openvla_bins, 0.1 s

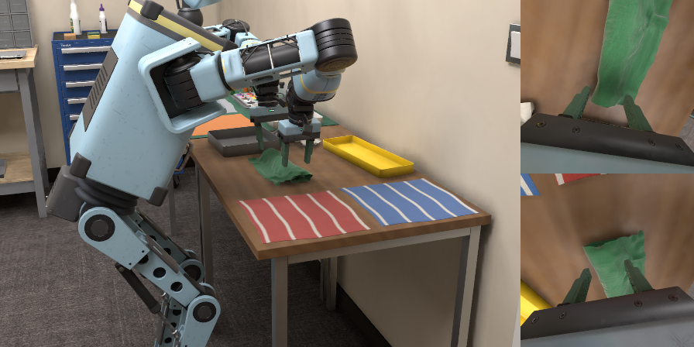R 102 -38 1721, -6 88 48, -92 13 -36, 60. L 35 -91 1874, 9 98 18, -93 15 -35, 60. Base. Camera 1381, -1 -94 -34

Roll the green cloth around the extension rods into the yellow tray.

129 129 128 128 129 129 139 128 129 128 128 128 128 140 128 128 128
